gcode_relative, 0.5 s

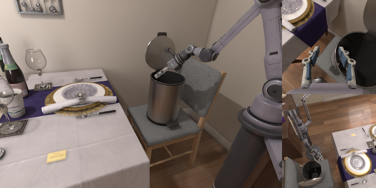R 493 -246 142, 67 -11 -73, -15 -99 1, 61. Camera 271 641 504, 31 -81 -49, -92 -38 6

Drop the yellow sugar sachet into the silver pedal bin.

G91 G1 X32.6 Y119.8 Z4.1 A0.1 B0.3 C12.0 S61.4
